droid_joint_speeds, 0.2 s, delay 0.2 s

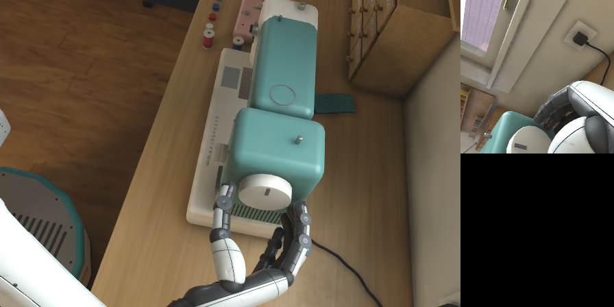R joints 23 43 90 64 95 -57, 730 27 228, -5 100 7, 97 7 -25, 99, tips 21 6 177, 29 126 178, 5 127 178, -17 127 173, -39 129 154. Torso joints 434. Camera 645 -261 797, 2 54 -84, 97 19 15

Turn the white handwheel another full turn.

[-0.05, -0.15, -0.16, -0.75, -0.12, 1.85, 0.27, 0.000, 0.000, 0.000, 0.000, 0.000, 0.000, 0.000, 0.000, 0.000, 0.000, 0.000, 0.000, 0.000, 0.000, 0.000, 0.000]
